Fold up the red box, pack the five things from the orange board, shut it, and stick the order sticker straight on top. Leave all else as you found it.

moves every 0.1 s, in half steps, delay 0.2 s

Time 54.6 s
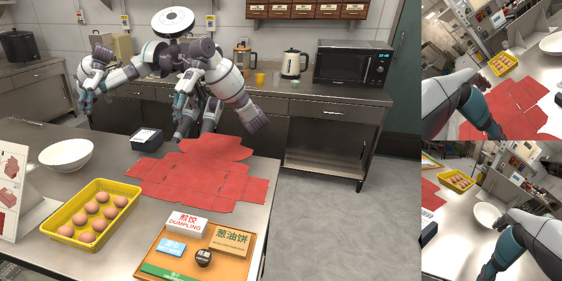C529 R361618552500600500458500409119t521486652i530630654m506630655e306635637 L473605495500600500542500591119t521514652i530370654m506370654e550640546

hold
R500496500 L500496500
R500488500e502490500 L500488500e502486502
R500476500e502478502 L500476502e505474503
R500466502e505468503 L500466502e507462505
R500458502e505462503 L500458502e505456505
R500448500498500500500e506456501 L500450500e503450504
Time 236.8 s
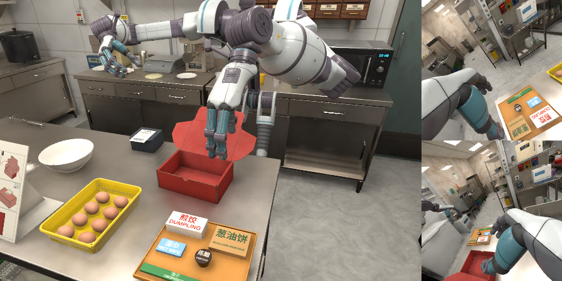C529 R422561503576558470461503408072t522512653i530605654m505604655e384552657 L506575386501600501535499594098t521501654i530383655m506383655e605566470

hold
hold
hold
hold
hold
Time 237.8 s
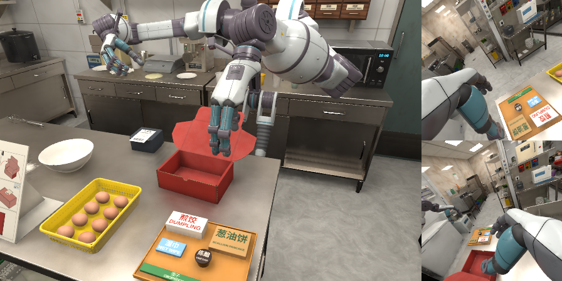C529 R424560504575559470461503408072t522512653i530605654m505604655e385552657 L507574387500600500535500594098t521501654i530383655m506383655e605566470

R502542499e498544494 L502546499e485566496
R499546498e497550497 L500550500e484574494
R499550498e497550499 L497550499e484576494
R500550500e497548499 L498552501e484574494
R501544502e497544499 L500546500e489566494
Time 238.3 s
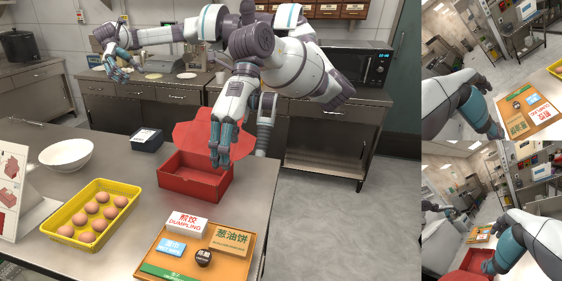C529 R423569503575559471461504408072t522512653i530605654m505604655e384560656 L507584387500600501535499594098t521501654i530383655m506383655e603578470

R501538502e498540501 L500536500e491558493
R501540502e497542499 L503538501e489556494
R500540500e497542499 L501538502e489554494
R499538498e497540499 L498540501e489554496
R500538500e497538499 L500538500e489550496
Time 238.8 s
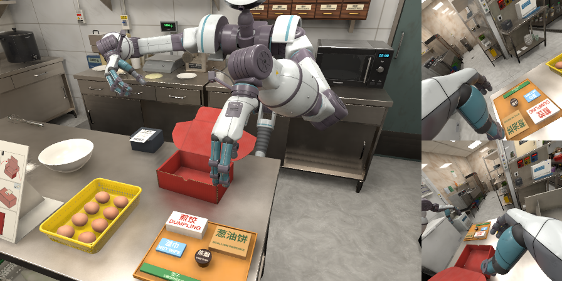C529 R423580504575559471461504408072t522512653i530605654m505604655e384571657 L507596387500600501535499594098t521501654i530383655m506383655e600595468

R500538500e498536501 L500536500e491548495
R500538500e498538501 L500536500e491550495
R500542500e498542501 L500540500e489554496
R500542500e498542501 L500542500e490556498
R500540500e498540501 L500540500e490552498
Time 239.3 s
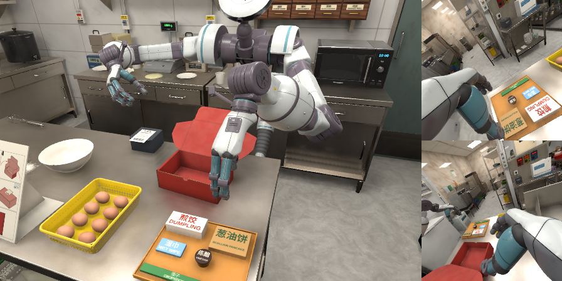C529 R424590504575559471461504408072t522512653i530605654m505604655e383581656 L507606387500600501535499594098t521501654i530383655m506383655e598609467

R500540500e498538501 L500540500e490552498
R500542500e498540501 L500542500e490554498
R502546499e500542500 L500544500e488558498
R502546499e501544502 L500544500e487558499
R500542500e501544502 L498540501e487556499
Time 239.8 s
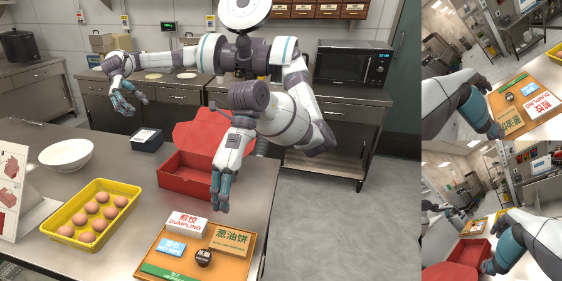C529 R423601504575559471461504408072t522512653i530605654m505604655e383591657 L507616387500600501535499594098t521501654i530383655m506383655e596623467

R501534502e500544500 L498532501e486552497
R501522502498500501500e499540498 L500520500e486542497
Re501530497 L502508499497500499500e487526499
hold
L500500500500500500500
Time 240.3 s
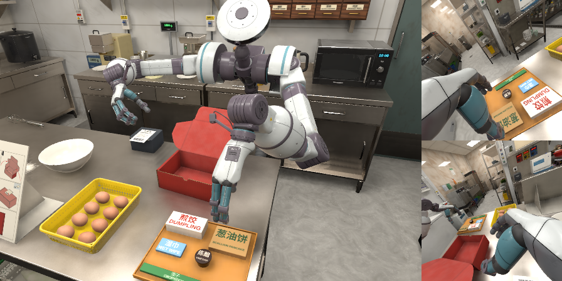C529 R424610504575559470461503408072t522512653i530605654m505604655e383602657 L507624387500600501535499594098t521501654i530383655m506383655e592636466

hold
hold
hold
L498502501e517488495
Le540468487
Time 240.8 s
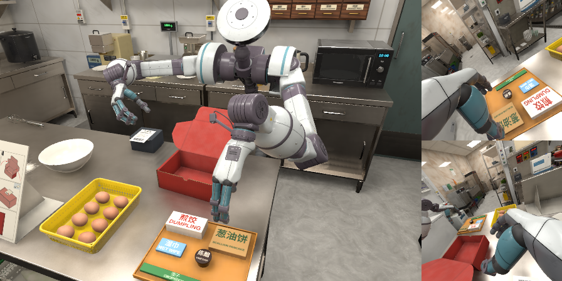C529 R424610504575559470461503408072t522512653i530605654m505604655e383604657 L507624387500600500535500594098t521501654i530383655m506383655e591638466

Le556452483
Le558446484
Le556444484
Le553442486
Le550442489
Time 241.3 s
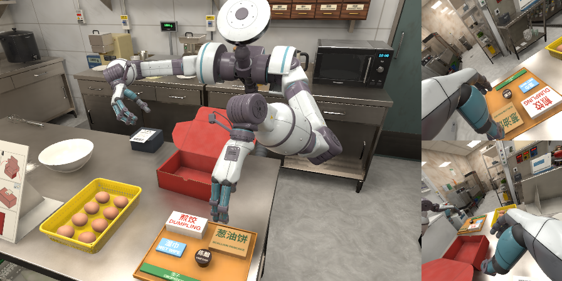C529 R424610504575559470461503408072t522512653i530605654m505604655e383604657 L507624387501600500535500594098t521501654i530383655m506383655e600629464

Le546438491
Le544434492
Le541434493
Le535434496
Le532434497
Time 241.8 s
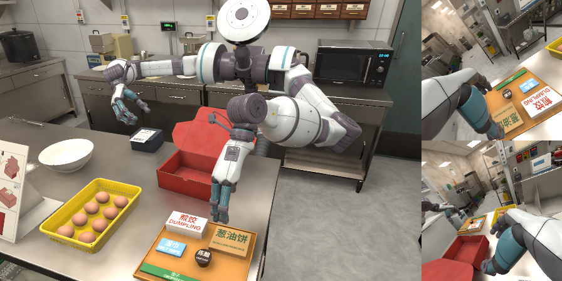C529 R424610504575559470461503408072t522512653i530605654m505604655e383604657 L507624387501600500535500594098t521501654i530383655m506383655e612613460

Le528434499
Le523432499
Le520430500
L500500500e519434503
Le512434503
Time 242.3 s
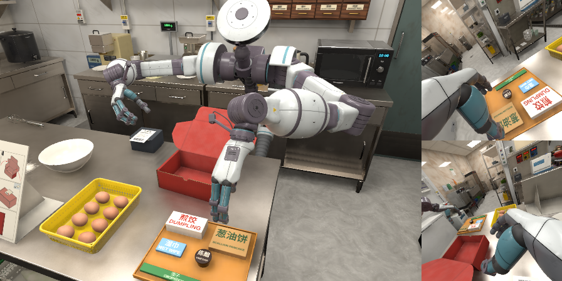C529 R424610504575559470461503408072t522512653i530605654m505604655e383604657 L507624387501600500535500594098t521501654i530383655m506383655e619596460

Le511434506
hold
hold
hold
hold
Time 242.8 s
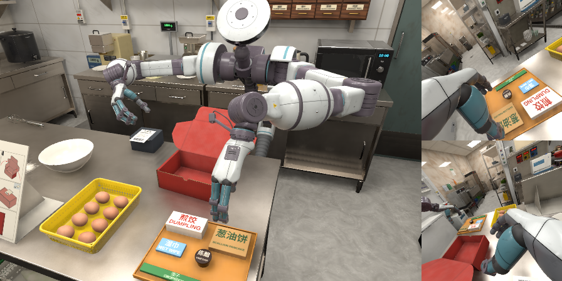C529 R424610504575559470461503408072t522512653i530605654m505604655e383604656 L507624387500600500535500594098t521501654i530383655m506383655e622580460

hold
L504526498e504506500
L505554496500498500500e504516500
L507572491500496500500e507528501
L505564491499496503500e507526501
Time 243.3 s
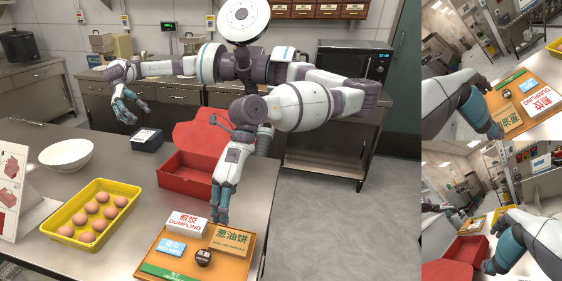C529 R424610504575559470461503408072t522512653i530605654m505604655e383604656 L508628386500600500535500594098t521501654i530383655m506383655e622581460

L505544496e504516500
L502516499e499510498
L500498500500500500500e500502500
L500498500
L500504500
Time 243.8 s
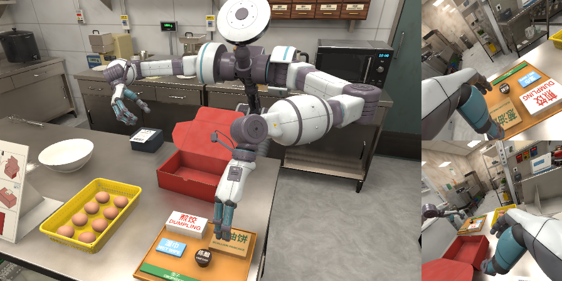C529 R424610504575559470461503408072t522512653i530605654m505604655e383604656 L509638385499600500533500595098t521501654i530383655m506383655e623586460

L502534499
L504564498
L504578500
L503570501e503526501
L503554501
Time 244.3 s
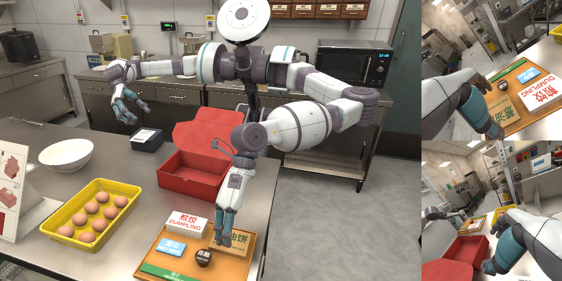C529 R424610504575559470461503408072t522512653i530605654m505604655e383604657 L509647385500600500533500595098t521501654i530383655m506383655e623589460

L500538500m500501500
L498522494t500497500i500504500m500504500
L495508489
L495500483t500497500m500504500
L495500485t500497500i500503500m500503500
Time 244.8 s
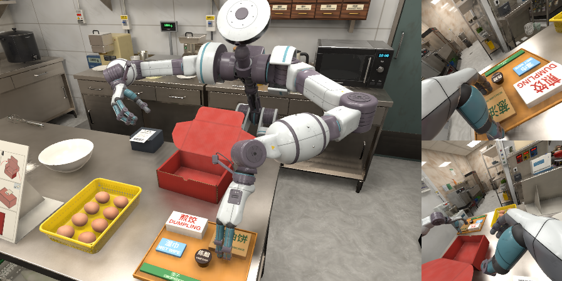C529 R424610504575559470461503408072t522512653i530605654m505604655e383604657 L509657384499600500533500595095t521500654i530385655m506385655e623595461

L497502493t500501500i500499500m500500499
L500506500t500497500i500502500m500501499
L502508504t500491500i500506500m500503499
L501508502t501486500i500509500m500505500
L500506500t501488500i500508500
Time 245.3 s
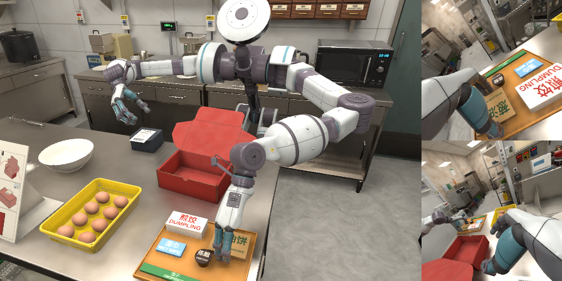C529 R424610504575559470461503408072t522512653i530605654m505604655e383604657 L508658382499600500533500595089t521497654i530388655m506388654e621595460

Lt500494500i500505500m500504500
Lt500496500
Lt500491500i500507500m500505500
Lt501487500i500509500
Lt501485500i500510500m500506500
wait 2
L500486500
L500464500e502478499
L498434501e502464499
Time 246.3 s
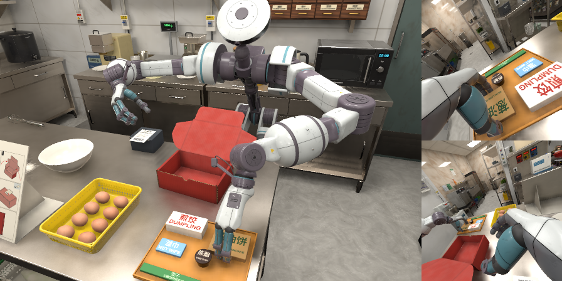C529 R424610504575559470461503408072t522512653i530605654m505604655e383604657 L508659382499600500533500595080t521492653i530392655m506392654e621596460

L499414507500504500500e504460500
L490414528500516500500e515466504
L484428548500528500500e517474504
L477448562500536500500e522482506
L476460565500540500500e519490505
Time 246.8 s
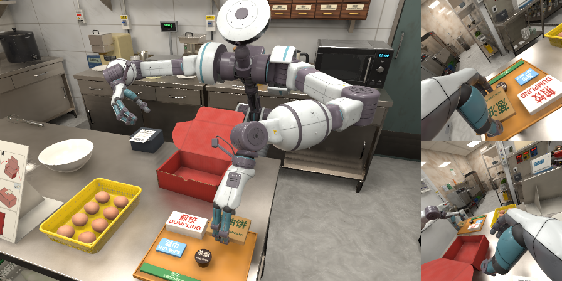C529 R424610504575559470461503408072t522512653i530605654m505604655e383604657 L507641386499600500539500592080t521493653i530393655m506392654e623588460

L475468568502540499500e518492505
L475472569502540499500e513492505
L475476569503540501500e511492504
L475482569503540501500
L475488568503540501500
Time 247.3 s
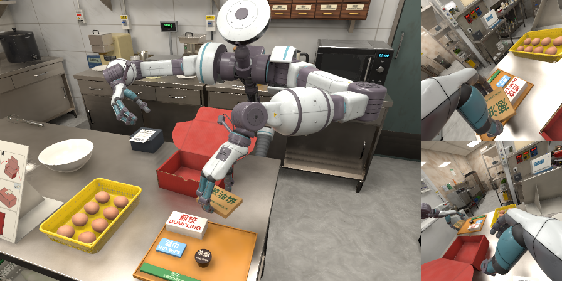C529 R424610504575559470461503408072t522512653i530605654m505604655e383604657 L501632403500600499568500573080t521493653i530393655m506392654e628585462

L475490568500542500500
L475496568500542500500
L475498569503540501500
L475498569503540501500e492506497
L475500568502540499500e492504497
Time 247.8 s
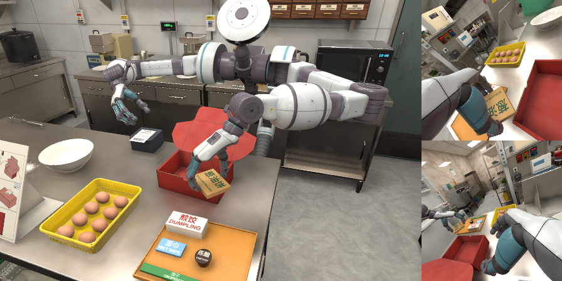C529 R424610504575559470461503408072t522512653i530605654m505604655e383603657 L495629420500600499590500545080t521493653i530393655m506392654e629586462

L473502568502540499500e482506495
L473502568503540501500e485510496
L475502569503542501500
L475500569502540499500
L474500570502540499500
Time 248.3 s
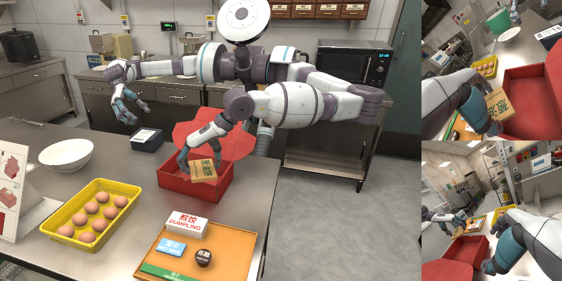C529 R424610504575559470461503408072t522512653i530605654m505604655e383604657 L489629438500600500599500511080t521493653i530393655m506392654e626587461

L474502570502540499500
L475502568503540501500
L477506567502540499500e464512492
L478530560502536499500e469518494
L480556550500530500500
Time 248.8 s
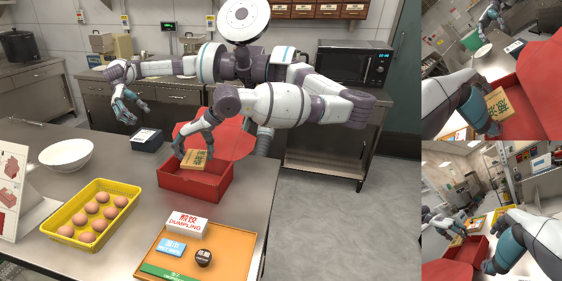C529 R424610504575559470461503408072t522512653i530605654m505604655e383604657 L483630455500600500597500475080t521493653i530393655m506392654e619591459

L489580531502518499500
L497590512
L501592502e502542504
L500586500e502534504
L500568500e506526504
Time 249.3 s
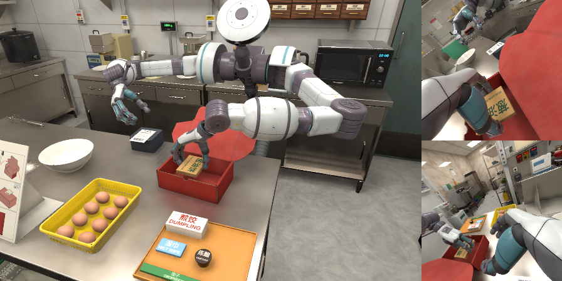C529 R424610504575559470461503408072t522512653i530605654m505604655e383604657 L479647464501600500591500458080t521493653i530393655m506392654e614599459

L500548500
L500524500
hold
hold
hold
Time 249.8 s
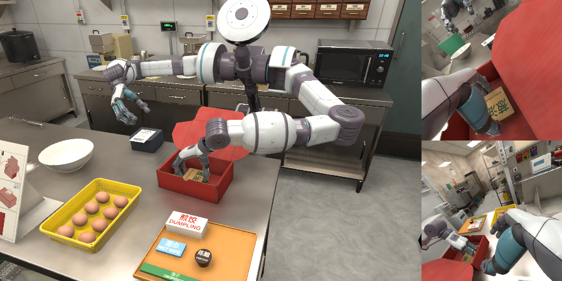C529 R424610504575559470461503408072t522512653i530605654m505604655e383604657 L479660464500600501591500459080t521493653i530393655m506392654e614606460

hold
L500502500
L500504500t500489500i500507500m500504500
Lt500496500i500502500m500501500
Lt500501500i500499500m500499500
hold
Lt500501500i500499500m500499500
Li500499500m500499500
Lt500503500i500497500m500497500
Lt500504500i500495500m500496500
Lt500504500i500497500
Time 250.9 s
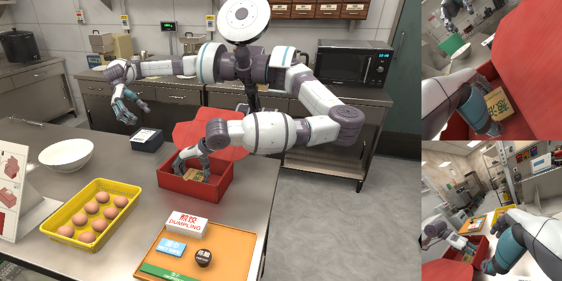C529 R424610504575559470461503408072t522512653i530605654m505604655e383604657 L479660464500600500591500459084t521495653i530391655m506391654e614606460

Lt500501500i500498500m500497500
L500492500
L500456500i500499500
L500414500
L500388500e495446493
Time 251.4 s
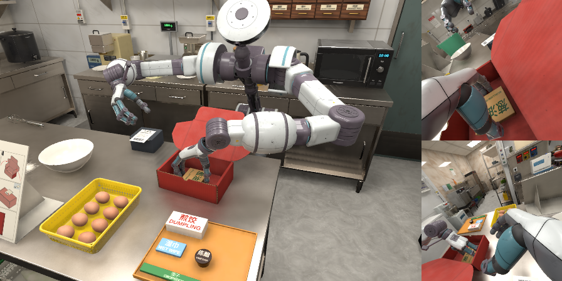C529 R424610504575559470461503408072t522512653i530605654m505604655e383604657 L479659464500600501591500459092t521498653i530386655m506386654e614606460

L501388497500498500500t500499500i500501500m500502500e498442494
L498398486500490500500t500495500i500505500m500505500e498446496
L498416470500480500500e506454499
L499448457500470500500t500495500i500505500m500505500e509466501
L500476450500464500500t500496500i500505500m500505500e514476503
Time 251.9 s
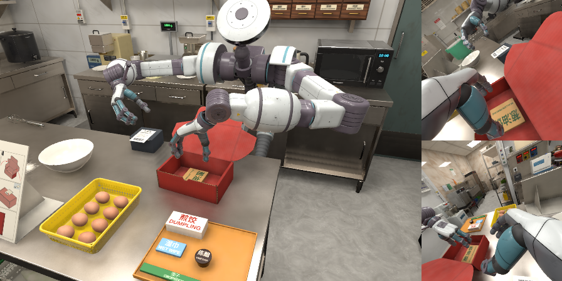C529 R424610504575559470461503408072t522512653i530605654m505604655e383604657 L479633462500600500593500463087t521496653i530389655m506389654e614594458

L499496446500460500500t500496500e514484503
L498498444500460500500t500499500i500501500m500501500e510484502
L499502446500460500500t500494500i500504500m500502500e507486501
L497500447498460501500t500498500i500501500m500501500e510486502
L499502446498460501500t500496500i500503500m500502500e503486501
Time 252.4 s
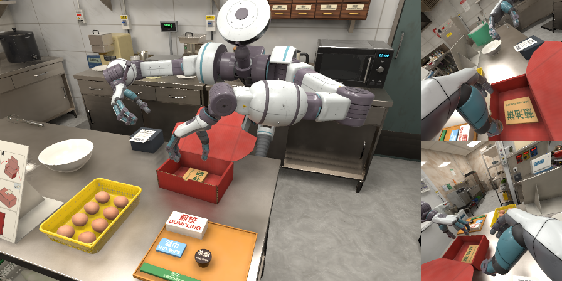C529 R424610504575559470461503408072t522512653i530605654m505604655e383604657 L479628449501600501600500495076t521491653i530394655m506394654e616588459

L499500446498460501500t500501500i500499500m500501500e503486501
L499502446498460501500e496486500
L497502447498462501500e496486500
L497500447498462501500
L498502449498460501500m500499500
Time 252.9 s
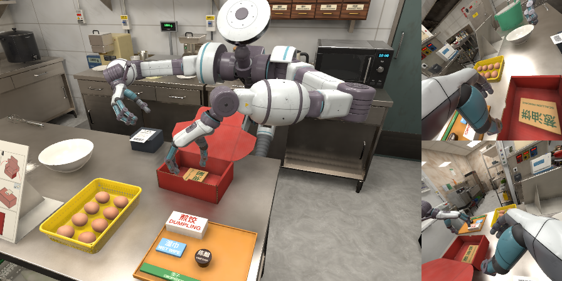C529 R424610504575559470461503408072t522512653i530605654m505604655e383604657 L479628435500600501595500530072t521488653i530396655m506396654e617584459

L498504449497460499500
L497506447497460499500
L499508446499460498500
L499510446500460500500e477490497
L497512447498462501500
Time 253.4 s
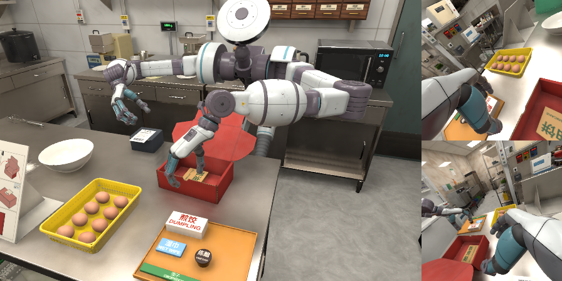C529 R424610504575559470461503408072t522512653i530605654m505604655e383604657 L478629423500600501581500558073t521489653i530395655m506395654e613582458

L499514446497462499500
L499518448497460499500
L497520447497460499500
L497522447497460499500e462498497
L496520451499464498500
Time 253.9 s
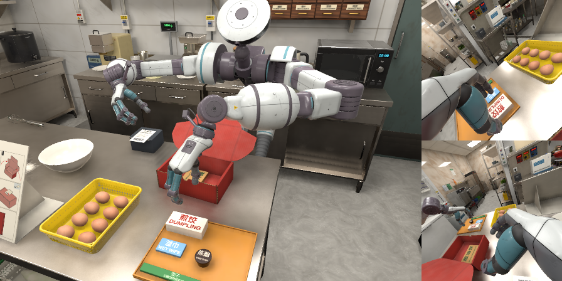C529 R424610504575559470461503408072t522512653i530605654m505604655e383604657 L478632408499600501553500585073t521489653i530395655m506395654e606581458

L499512468499476498500
hold
hold
hold
L495536504
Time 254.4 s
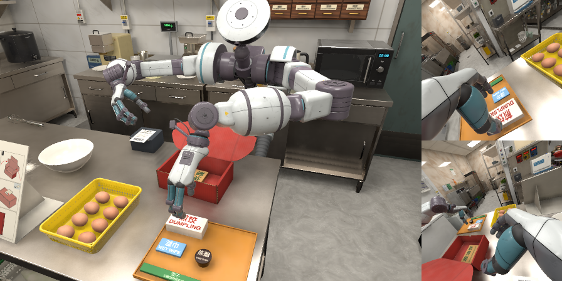C529 R423610504575559470461503408072t522512653i530605654m505604655e383604657 L477635399500600501534499594073t521489653i530395655m506395654e599581457

L491570504500498500500
L491588504e490538498
L494574502e493528499
L497558503e493524499
L499542503
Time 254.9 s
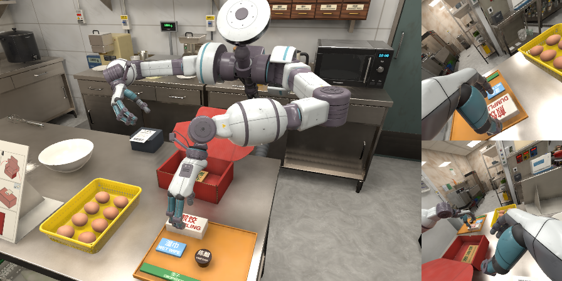C529 R424610504575559470461503408072t522512653i530605654m505604655e383604657 L476648400500600501533500594073t521489653i530395655m506395654e598587457

L498522501
L500508500
hold
Lt500499500i500502500m500502500
Lt500495500i500505500m500505500
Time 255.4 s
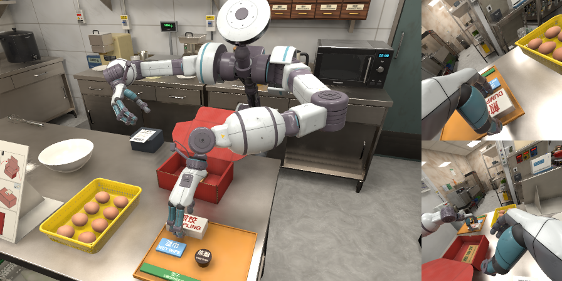C529 R424610504575559470461503408072t522512653i530605654m505604655e383604657 L476655400500600500533500594073t521489653i530395655m506395654e597591457

Lt500492500i500508500m500508500
Lt500489500i500510500m500510500
Lt500489500i500511500m500511500
Lt500490500i500503500m500512500
Lt500499500m500499500
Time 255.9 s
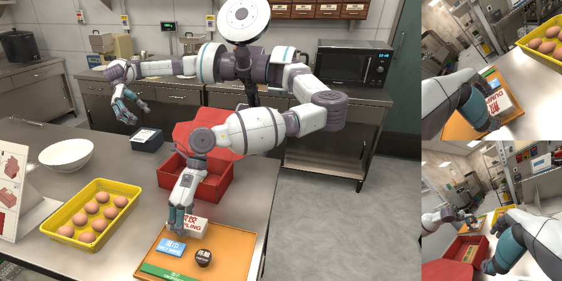C529 R424610504575559470461503408072t522512653i530605654m505604655e383604657 L476655401500600500533500594056t521480653i530404655m506404654e597591457

Lt500493499i500504499m500500499
Lt501487498i500508499m500501498
Lm500504499
Lt501485498i500511499m500507499
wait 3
L500482500
L500460500
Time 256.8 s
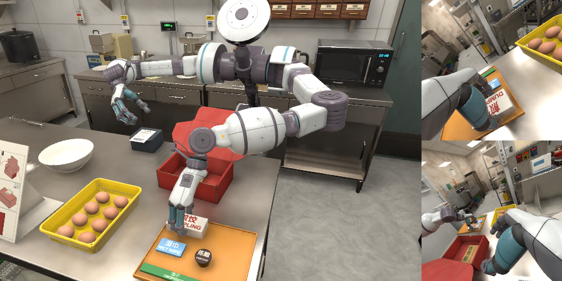C529 R424610504575559470461503408072t522512653i530605654m505604655e383604657 L476655400500600500533500594053t522479653i530406655m506406655e597591457

L500430500e500464500
L501414506500504500500e507458501
L501418523500516500500e523460503
L502438540500530500500
L504458549500538500500
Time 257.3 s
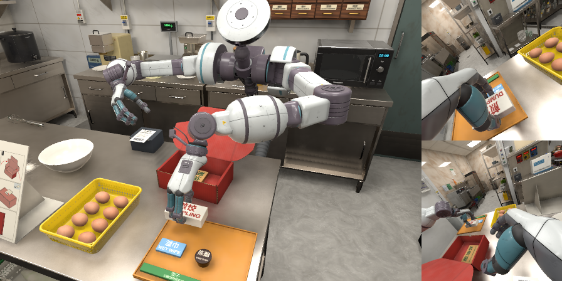C529 R424610504575559470461503408072t522512653i530605654m505604655e383604656 L476641401499600500535500594053t522479654i530406655m506406655e598585457

L504468550500540500500
L505478552500542500500
L503482553502542499500e535496505
L503486553502540499500e530496504
L503488553503540501500e530502504
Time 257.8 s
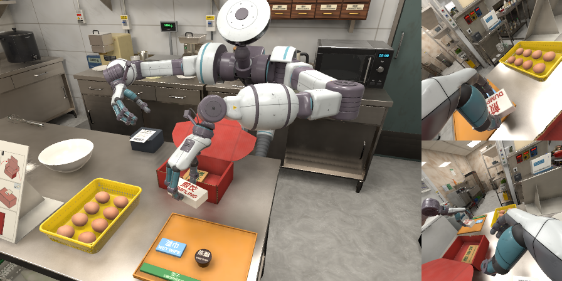C529 R424610504575559470461503408072t522512653i530605654m505604655e383604656 L477632413500600499561501579053t522479654i530406655m506406655e607582458

L505492552503540501500e530508504
L505494552503540501500e526508504
L503496553502542499500
L503498553502542499500
L502500551503540501500
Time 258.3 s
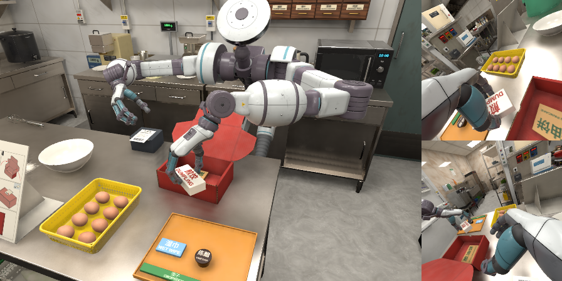C529 R424610504575559470461503408072t522512653i530605654m505604655e383604657 L478629428500600500587500549053t522479654i530406655m506406655e614582459

L504500550503540501500
L505502552502542499500
L503500553500542500500e504510500
L503500553502540499500e500506500
L503502553502540499500
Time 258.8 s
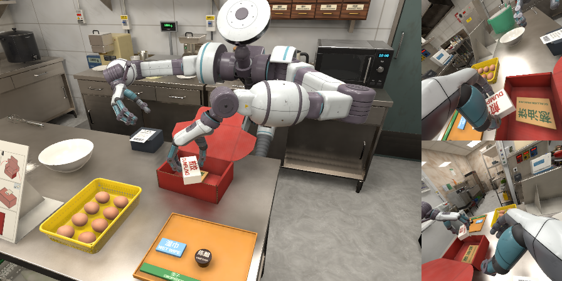C529 R424610504575559470461503408072t522512653i530605654m505604655e383604657 L479629440500600500598500519053t522479654i530406655m506406655e617586459

L503502553502540499500
L503504553503540501500
L503504553502542499500
L502514551502540499500
L501540543502534499500e486526497
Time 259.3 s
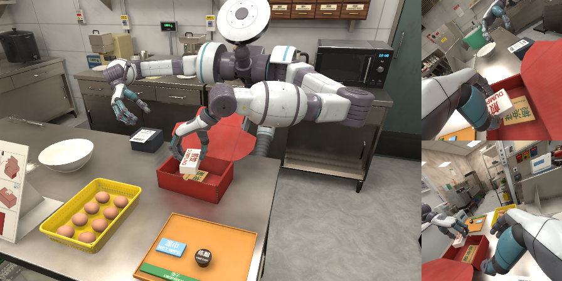C529 R424610504575559470461503408072t522512653i530605654m505604655e383604657 L480629453500600500599500483053t522479654i530406655m506406655e617589459

L501570532502524499500e496536500
L501586517502514499500e501542502
L501584506e499542503
L501570502e503530503
L501550502e503524503
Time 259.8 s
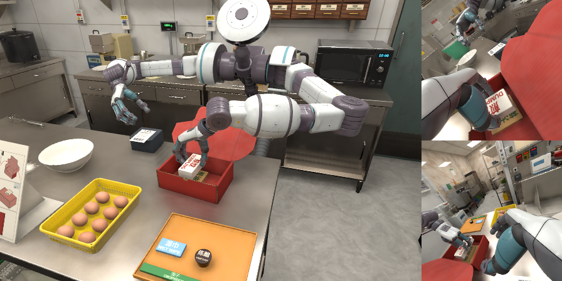C529 R424610504575559470461503408072t522512653i530605654m505604655e383604657 L480644463500600500591500458053t522479654i530406655m506406655e614597459

L500524500
hold
hold
L500502500
L500504500t500489499i499508499m501504499
Lt500496500i500503500m500501500
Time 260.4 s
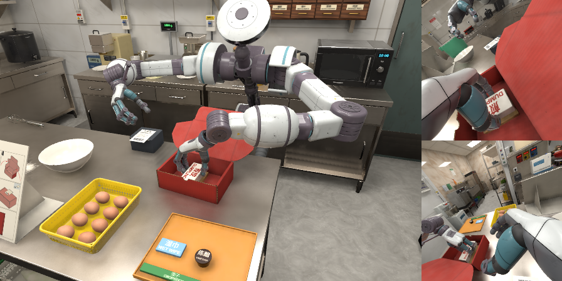C529 R424610504575559470461503408072t522512653i530605654m505604655e383604657 L480653463500600500591500458053t522479654i530406655m506406655e615602459

Lt500501500i500499500m500499500
hold
Lt500501500i500499500m500499500
Li500499500m500499500
Lt500503500i500497500m500497500
Lt500506500i500492500m500494500
Li500494500
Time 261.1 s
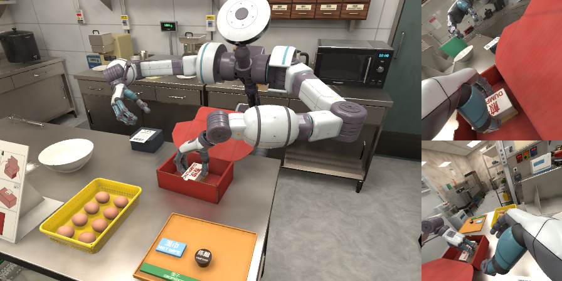C529 R424610504575559470461503408072t522512653i530605654m505604655e383604657 L480653463500600500591500458057t521482654i530404655m506404655e615602459

Lt500503500
L500492500
L499454498t500499500
L501412497500498500500t500497500i500501500m500502500e498458496
L501390491500496500500t500498500i500500499m500501500e496444495
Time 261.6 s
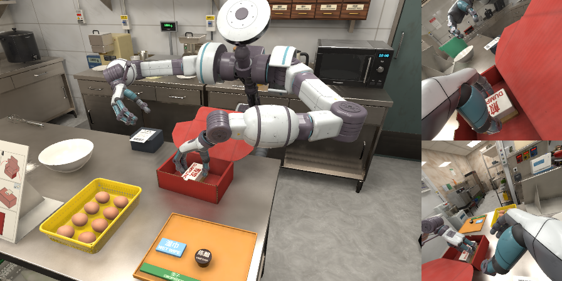C529 R424610504575559470461503408072t522512653i530605654m505604655e383604657 L480652463500600500591500458068t521487654i530398655m506398655e615602459

L502394480500490500500t500495499i500502499m500502499e501444497
L505426452500478500500t500499500i500501500m500501500
L510462426500466500500t500499500i500502500m500501500
L510490413502460499500
L510498411500460500500e514484503
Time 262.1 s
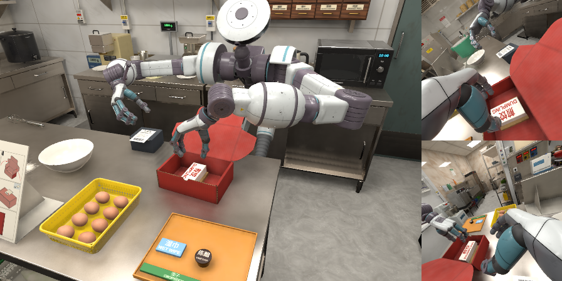C529 R424610504575559470461503408072t522512653i530605654m505604655e383604657 L481629456500600500595500469063t521483653i530399655m506400654e615591459

L510500411498460501500e514482503
L510500413498460501500e510484502
L510500413498460501500
L510502411497460499500
L509504411497458499500
